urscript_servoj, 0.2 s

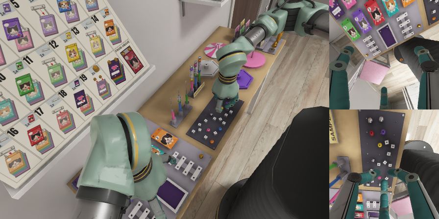R joints 84 38 -94 117 -130 103 72, 432 -154 106, 0 0 -100, -91 43 0, 21, tips 0 -18 146, 16 10 147, -16 9 146. L joints 108 55 -96 118 -114 114 -66, 421 270 257, 0 0 -100, 0 -100 0, 142, tips 0 82 147, 71 -41 147, -71 -41 147. Torso joints 344. Camera 282 303 699, 45 -42 -79, -79 -59 -14
servoj([1.4732, 0.6673, -1.6356, 2.0334, -2.2623, 1.8044, 1.2485]) # right
rq_move(217) # right
set_thumb([0.000, -0.018, 0.146]) # right
set_index([0.016, 0.010, 0.147]) # right
set_middle([-0.016, 0.009, 0.146]) # right
servoj([1.8923, 0.9681, -1.6737, 2.0563, -1.9956, 1.9949, -1.1437]) # left
rq_move(0) # left
set_thumb([0.000, 0.082, 0.147]) # left
set_index([0.071, -0.041, 0.147]) # left
set_middle([-0.071, -0.041, 0.147]) # left
set_torso([0.344])

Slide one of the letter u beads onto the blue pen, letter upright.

servoj([1.3554, 0.6640, -1.6537, 2.0040, -2.3548, 1.7440, 1.3696]) # right
set_middle([-0.016, 0.010, 0.146]) # right
servoj([1.8926, 0.9683, -1.6736, 2.0573, -1.9957, 1.9951, -1.1433]) # left
